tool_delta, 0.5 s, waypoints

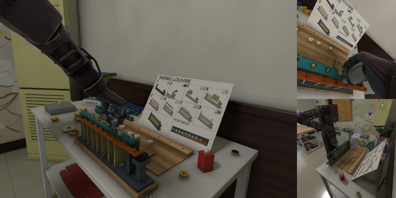R -101 204 526, 0 100 0, 92 0 38, 10, tips 13 27 104, 20 53 105, 5 45 105, -9 36 47, -18 36 43. Base. Camera 1143, 1 23 97, 100 -2 0

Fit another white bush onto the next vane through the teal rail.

R500500512500500500490t500512496i498490496m500498499r500499500l500500500 B500500500
